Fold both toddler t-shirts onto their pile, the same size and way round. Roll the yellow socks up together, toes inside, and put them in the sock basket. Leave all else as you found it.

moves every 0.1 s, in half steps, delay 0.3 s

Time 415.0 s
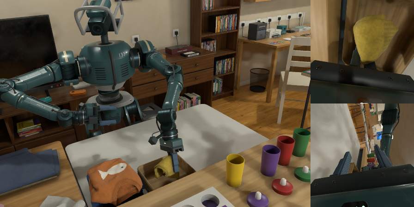C525 R448635513594514531513401505060e329598514 L510671454510592462456539581010e518603547

L500510500
L499510502
L499510502
L498510503498500499500
L499510504
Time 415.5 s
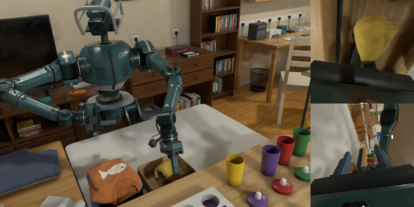C525 R448635513594514531513401505060e329598514 L510674454510592461456539581010e517605547

L498510506497500500500
L495510506
L495506506498500499500
L494506508497498498500
L496504509
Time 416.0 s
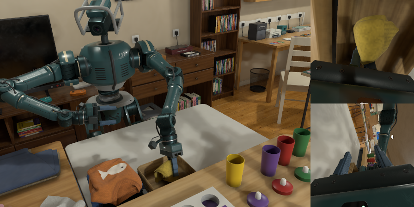C525 R448635513594514531513401505060e329598514 L509677455510591460457540581010e519605548

L496504509
L497504508
L496504509
L496504509
L494504508
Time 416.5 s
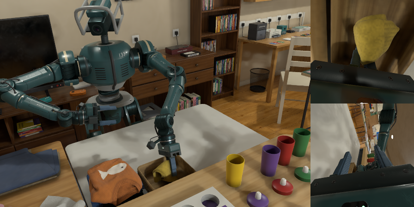C525 R448635513594514531513401505060e329598514 L508678457511590459456542580010e521605549

L494502508
L495502506e503492500
hold
L499500502
hold
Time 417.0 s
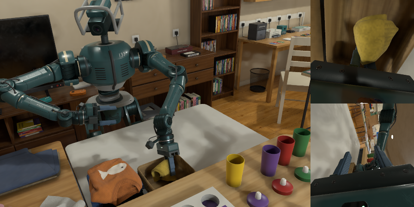C525 R448635513594514531513401505060e329598514 L506679460512590459456542580010e523604550

hold
hold
L499502502497500500500
L498504503496500502500
L498506503496500505500
L498506503
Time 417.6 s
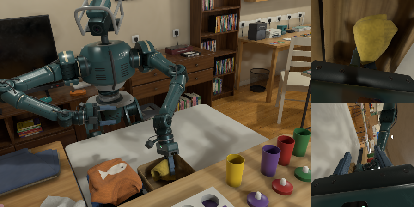C525 R448635513594514531513401505060e329598514 L506679460511590459456542580010e523603550

L499504502499500502500
hold
hold
L500500500
hold
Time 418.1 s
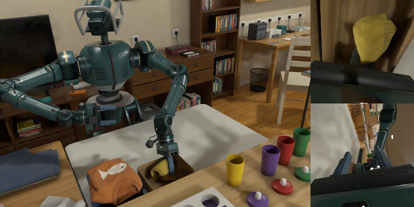C525 R448635513594514531513401505060e329598514 L506680461509590457455542579010e525604551

L501500498500500500510
L504498495500500500508
L503496492500500500512
L503496492
L503496492500500500512
L505496494
hold
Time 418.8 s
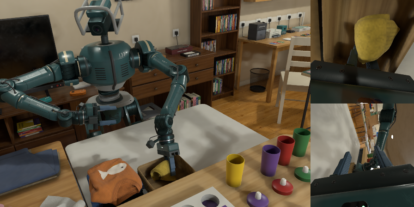C525 R448635513594514531513401505060e329598514 L506679460509590457456542579027e524604551

hold
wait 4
L504498501
L508498503
L511498505502500501500
L511496505
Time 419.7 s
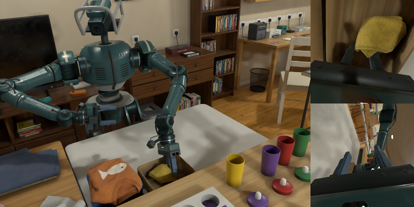C525 R448635513594514531513401505060e329598514 L507679459509590457456542579036e524604550

L511494505503500502500
L510492507503500502500
L510484510504500501500
L507476510507500500500
L506468509509500501500
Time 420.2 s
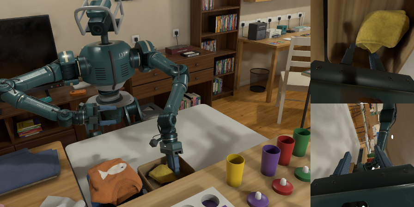C525 R448635513594514531513401505060e329598514 L510678460508591459455540580036e526603552

L507466510509502501500
L507464510509502501500
L506464509509500501500
L503466510507500500500
L503468510507500500500
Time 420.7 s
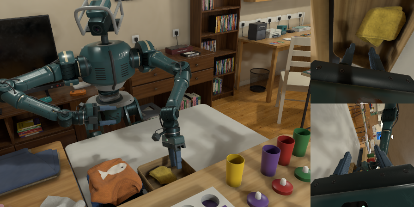C525 R448635513594514531513401505060e329598514 L512670463507593465456535583036e528599553

L503468507507500500500
L501474506507500500500
L499486504
hold
hold
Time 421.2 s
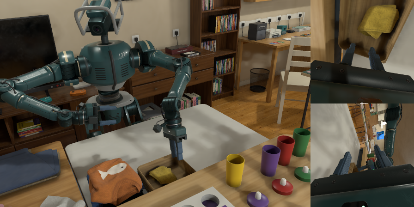C525 R448635513594514531513401505060e329598514 L513661465506596471455529585036e528594553

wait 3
L503502500
hold
L500500500
hold
hold
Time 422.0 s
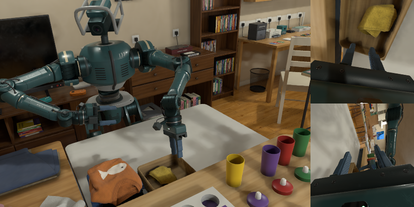C525 R448635513594514531513401505060e329598514 L513660465506596472455528585036e528594553

L503496502498500506500
L507494507497498510500
L509492511497498515500
L509492514495498516504
L513490517494496518500
L511490518495496521500
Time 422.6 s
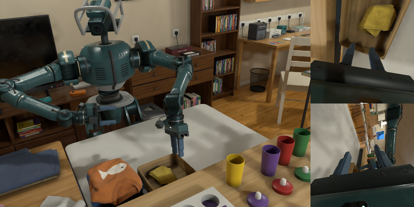C525 R448635513594514531513401505060e329598514 L515659467499595470452526584036e532594555

L513490519494496523500
L514490522492496524504
L517492525493494527500
L517494525492494529500
L516498526489494529500
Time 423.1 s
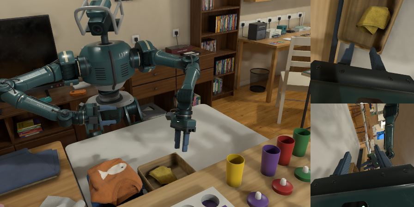C525 R448635513594514531513401505060e329598514 L518656472483592465445521581044e542596565

L516500529487492528505
L518500530484488528500
L518500530480486528500
L516502529479486529500
L516502529479486529506
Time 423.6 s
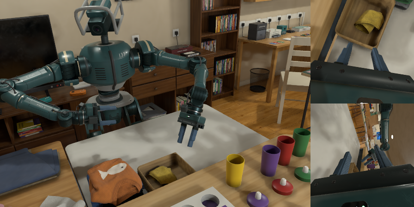C525 R448635513594514531513401505060e329598514 L523655480462578451433513573049e552602579

L515504531480486528500
L515502531480488525500
L514504528482488521500
L513504527485488521500
L512504524485490521500
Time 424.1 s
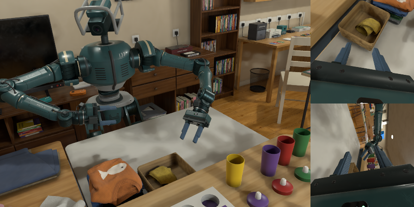C525 R448635513594514531513401505060e329598514 L527656488453556432421508561055e558611598

L511504523486492519505
L509504519488494516500
L507504515492494511500
L504502508495496506500
hold
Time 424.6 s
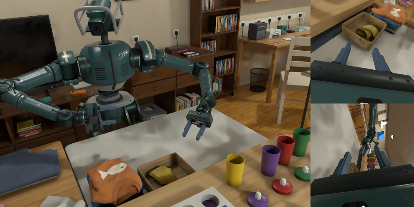C525 R448635513594514531513401505060e329598514 L530657494451541423416501554060e558618609

L500500500
hold
hold
hold
hold
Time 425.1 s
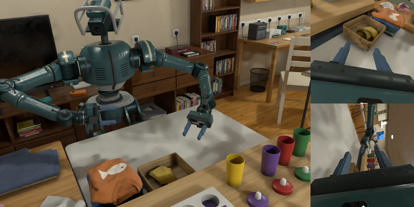C525 R448635513594514531513401505060e329598514 L531657495451537421415500553060e558619611

hold
hold
hold
hold
hold
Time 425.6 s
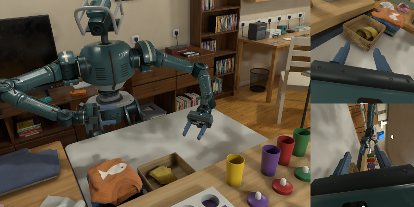C525 R448635513594514531513401505060e329598514 L531657495451538421415500553060e558619611

done
